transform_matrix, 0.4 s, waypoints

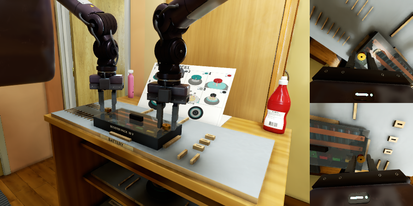R 425 -130 71, 0 0 -100, 26 -96 0, 30. L 422 123 70, 0 0 -100, 61 -80 0, 30. Base. Camera -25 -410 280, 78 57 -26, 59 -80 3
right matrix: 0.965 0.263 0.001 0.425 0.263 -0.965 -0.001 -0.130 0.001 0.001 -1.000 0.071; gripper: 0.030
left matrix: 0.795 0.606 -0.002 0.422 0.606 -0.795 -0.002 0.123 -0.003 0.000 -1.000 0.070; gripper: 0.030
base: 0.000 0.000 0.000

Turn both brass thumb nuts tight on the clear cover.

right matrix: 0.545 0.838 0.000 0.425 0.838 -0.545 0.000 -0.130 0.000 0.000 -1.000 0.073
left matrix: 0.190 0.982 0.005 0.422 0.982 -0.190 -0.002 0.122 -0.001 0.005 -1.000 0.071
